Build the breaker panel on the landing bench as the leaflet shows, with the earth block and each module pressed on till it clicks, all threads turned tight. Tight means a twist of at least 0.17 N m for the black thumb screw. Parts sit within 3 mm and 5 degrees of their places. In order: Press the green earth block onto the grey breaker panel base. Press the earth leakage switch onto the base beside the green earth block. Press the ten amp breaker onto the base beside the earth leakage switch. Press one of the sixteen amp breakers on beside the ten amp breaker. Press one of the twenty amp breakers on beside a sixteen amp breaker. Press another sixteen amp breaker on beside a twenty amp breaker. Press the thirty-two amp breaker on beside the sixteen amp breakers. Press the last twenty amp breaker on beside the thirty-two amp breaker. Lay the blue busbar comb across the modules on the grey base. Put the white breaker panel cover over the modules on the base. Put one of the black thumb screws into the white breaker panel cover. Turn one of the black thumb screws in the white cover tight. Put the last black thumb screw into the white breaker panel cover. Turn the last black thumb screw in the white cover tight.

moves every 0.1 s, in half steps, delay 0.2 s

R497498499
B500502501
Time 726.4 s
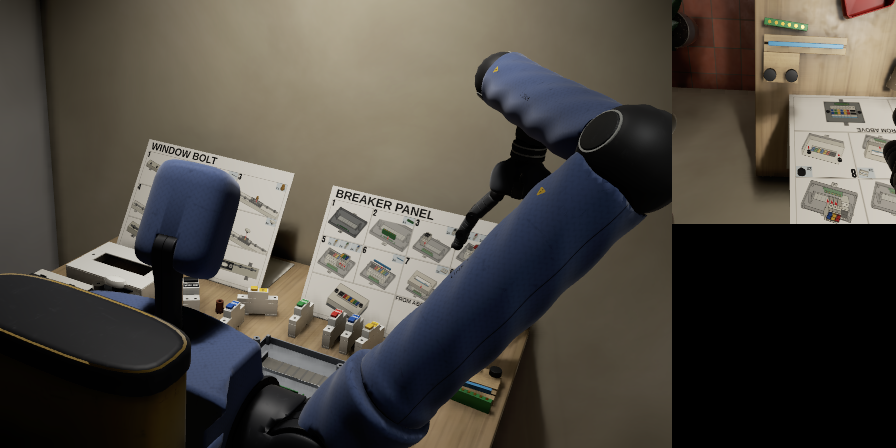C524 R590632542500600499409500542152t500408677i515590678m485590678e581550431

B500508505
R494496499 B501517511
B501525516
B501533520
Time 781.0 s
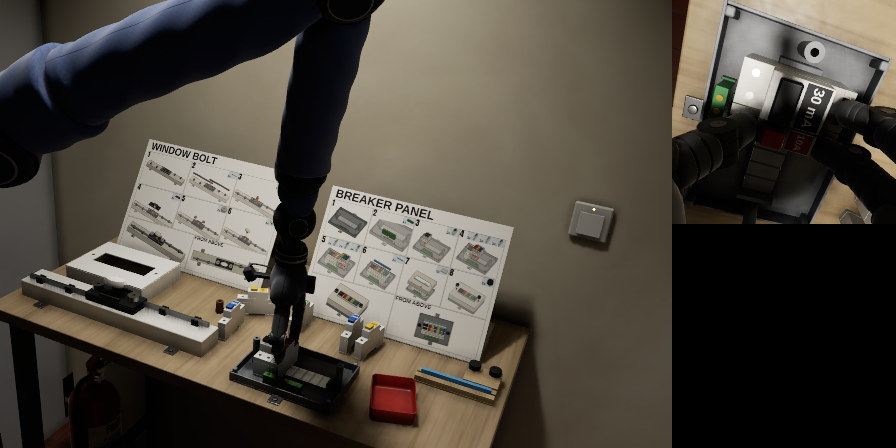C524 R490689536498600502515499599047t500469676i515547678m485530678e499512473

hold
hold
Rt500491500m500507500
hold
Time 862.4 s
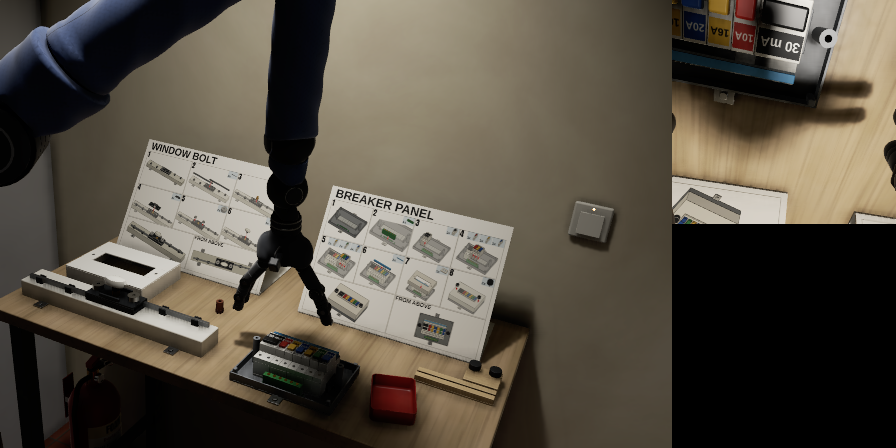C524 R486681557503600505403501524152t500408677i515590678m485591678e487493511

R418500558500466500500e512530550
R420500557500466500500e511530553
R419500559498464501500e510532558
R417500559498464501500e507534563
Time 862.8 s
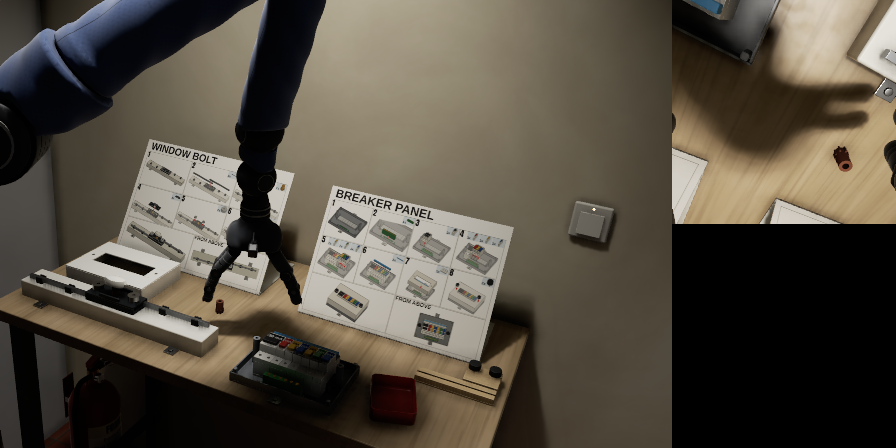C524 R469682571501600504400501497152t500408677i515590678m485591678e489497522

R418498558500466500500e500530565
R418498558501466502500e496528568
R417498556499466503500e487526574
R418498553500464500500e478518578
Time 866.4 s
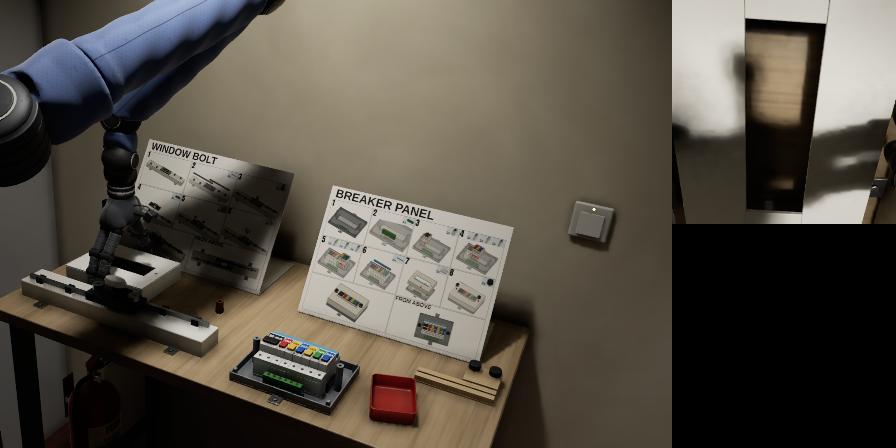C524 R391696616500600500461500408152t500408677i515590678m485591678e462529598

hold
R498496497
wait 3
R498498497i500494500m500491500
Rm500489500
Ri500495500m500496500
Ri500495500m500497499
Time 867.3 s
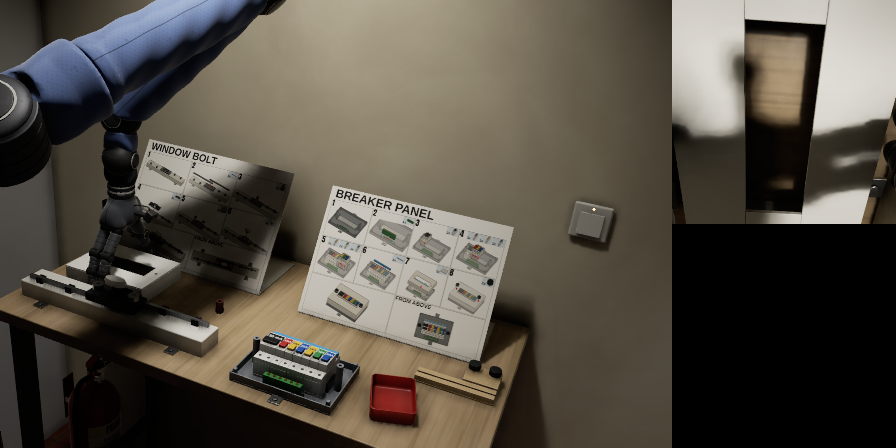C524 R391696616500600500461500408152t500408677i515589678m485588678e462529598

Rt500506502i500496501m500498501
Rt500512504i500493502m500492502
Rt500516505i500490503m500489503
Rm500488503
Ri500488503m500487503
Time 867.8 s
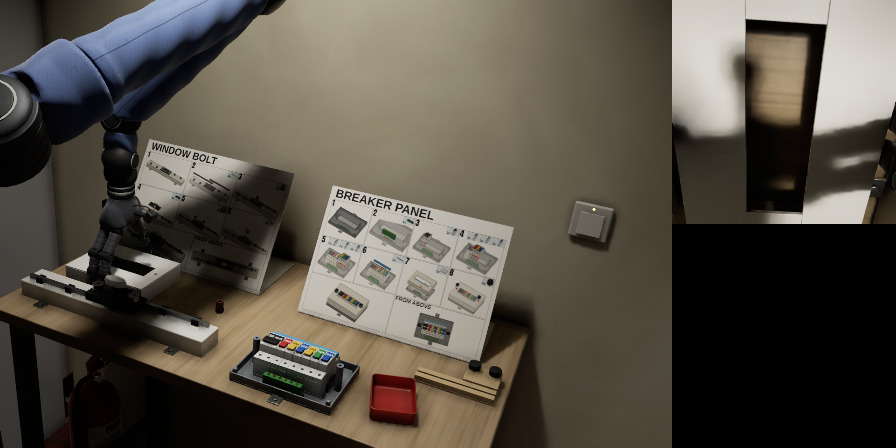C524 R391696616500600500461500408148t500410678i515581678m485581678e462529598

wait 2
R499494498
R499488498
R501476497
R502464496
R515456490
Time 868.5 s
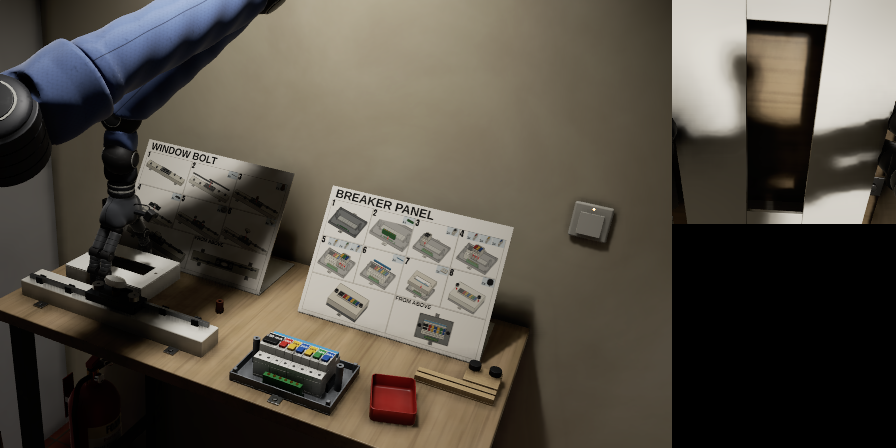C524 R392694616500600500461500408147t500411678i515580679m485580679e462527597

R530452484
R548458477
R561468473
R572476471
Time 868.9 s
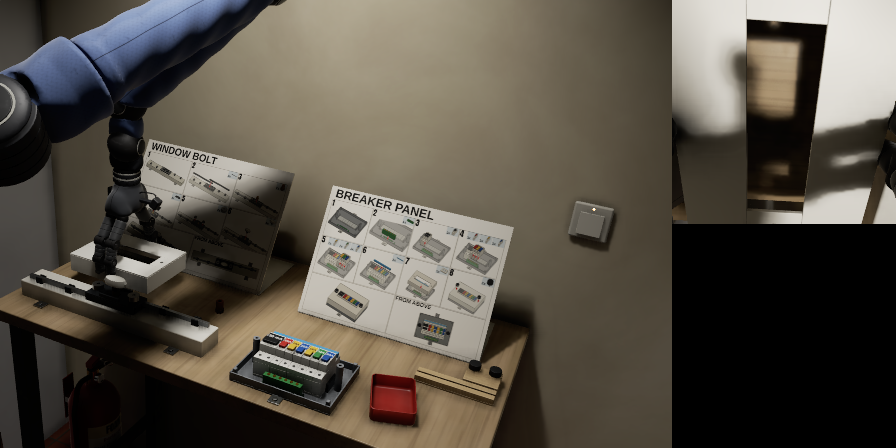C524 R396686614500600501461500408147t500411678i515580679m485580679e467523590

R574482467
R576486463
R580488461498500497500
R575488464
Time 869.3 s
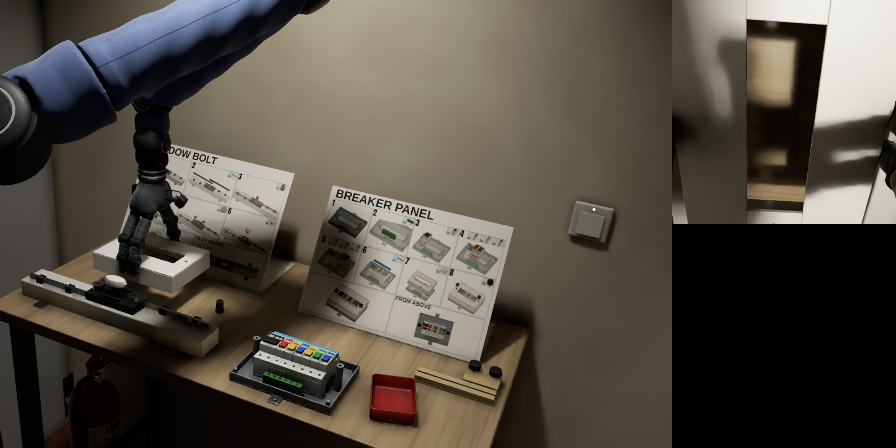C524 R412682607499600500461500408147t500411678i515580679m485580679e483523572

R568488468
R564488469
R558488468498502497500e531502431
R556488469e502462450
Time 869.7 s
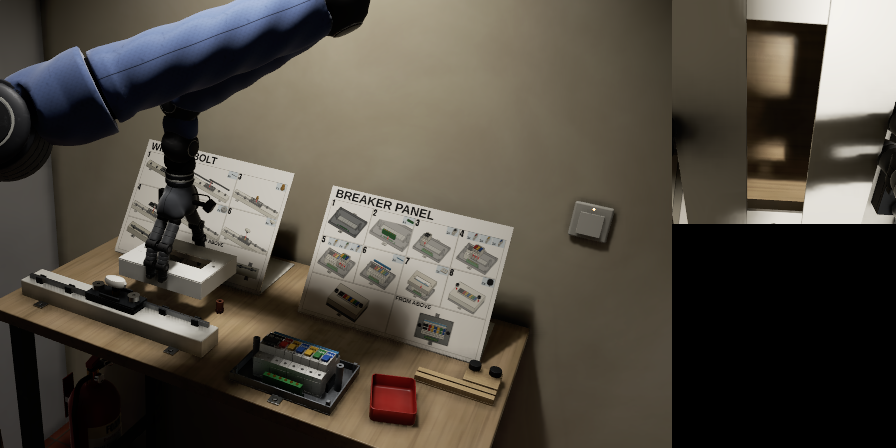C524 R428680600499600500461499408147t500411678i515580679m485580679e497528551

R555486467498500497500e480428460
R564484459e471412457
R571482452e481428440
R577480446499500498500e493450425
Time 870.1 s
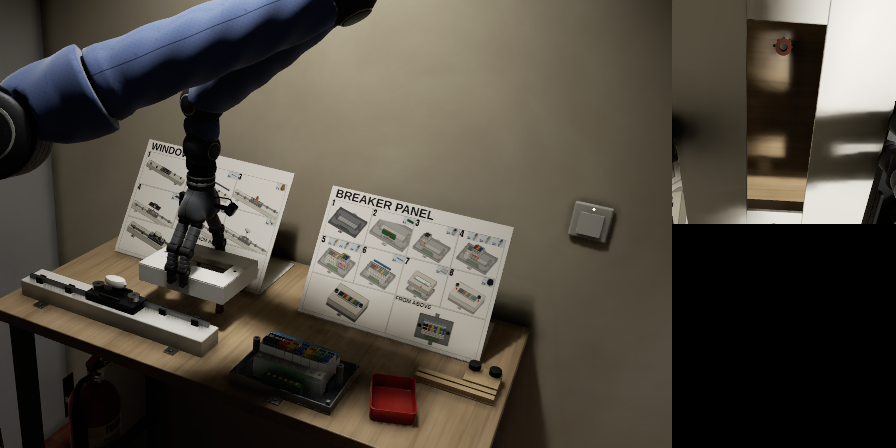C524 R441678593500600498461498408147t500411678i515580679m485580679e499522539

R578480440e492456421
R579478432499500498500e486452422
R585474418498500497500e478444418
R586476406e473444414
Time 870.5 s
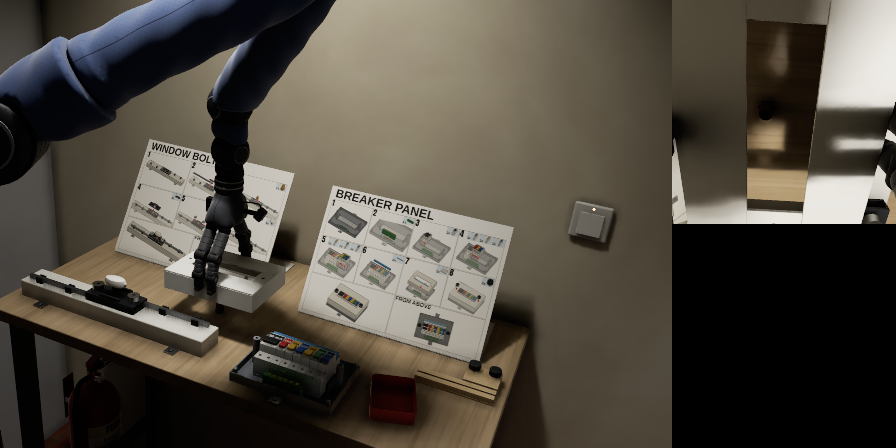C524 R458675581500600498461498408147t500411678i515580679m485580679e496508523

R583480398e472448415
R581484395e472456420
R581492392e476466425
R580500393502502499500e480478431
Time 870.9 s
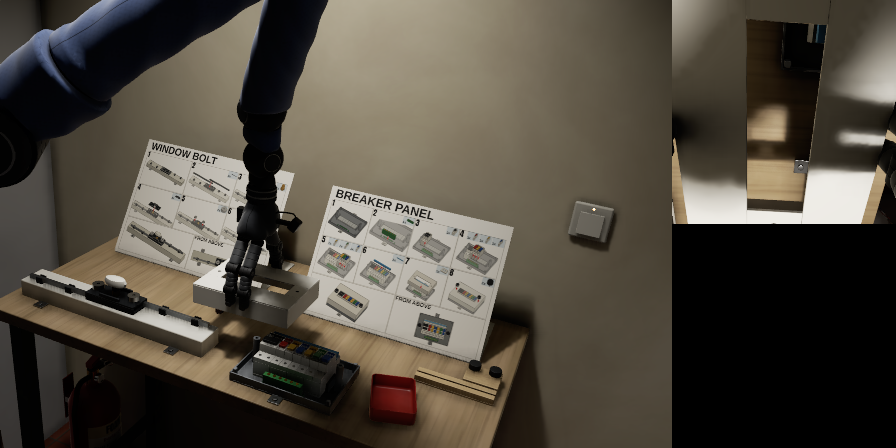C524 R476671561501600497461498408147t500411678i515580679m485580679e490495504

R575510396503502501500
R561522412
R537536444
R516542477
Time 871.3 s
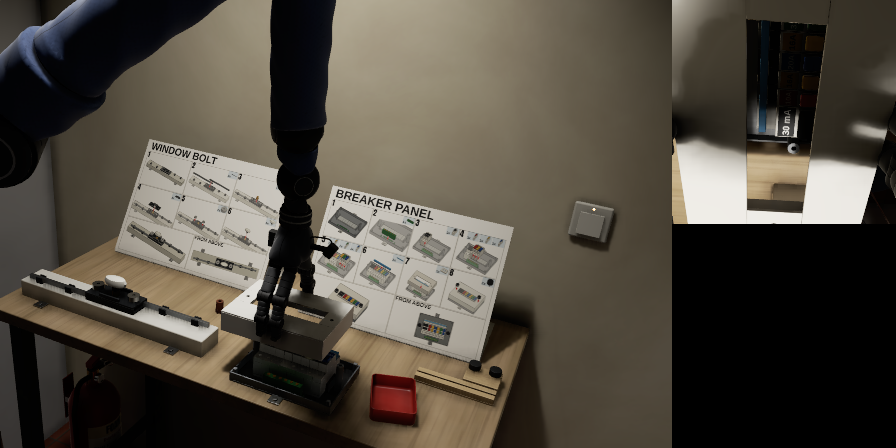C524 R494674536500600499460499408147t500411678i515580679m485580679e485490486

R504540495
R499534498
R497526499
R497520499502500499500
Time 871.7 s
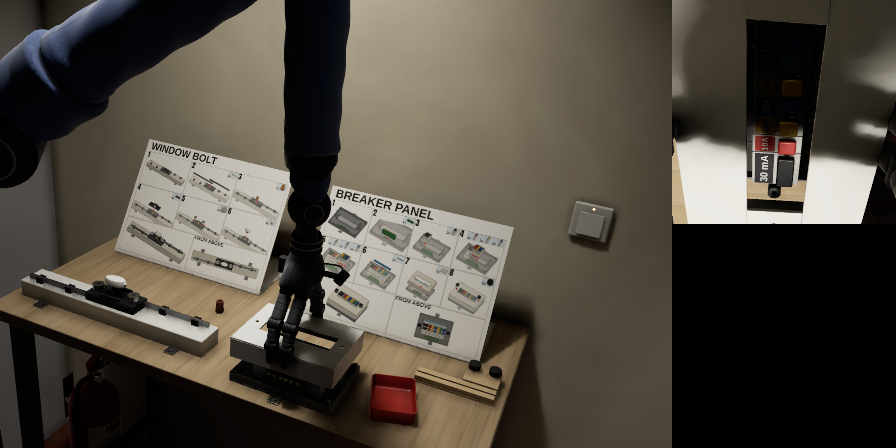C524 R497682533500600499460499408147t500411678i515580679m485580679e490495487

R497512499
R496506498
hold
R499496498
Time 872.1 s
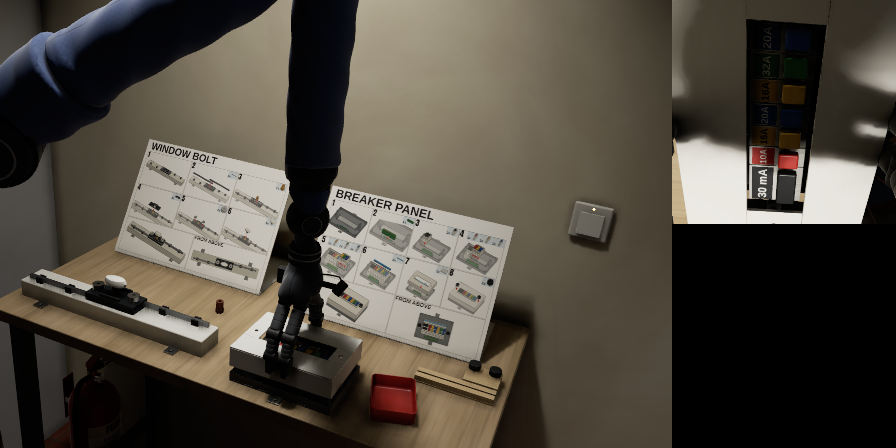C524 R496687533500600499460499408147t500411678i515580679m485580679e493499489

hold
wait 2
R499500498
R500502500503500501500
R500502500504500502500
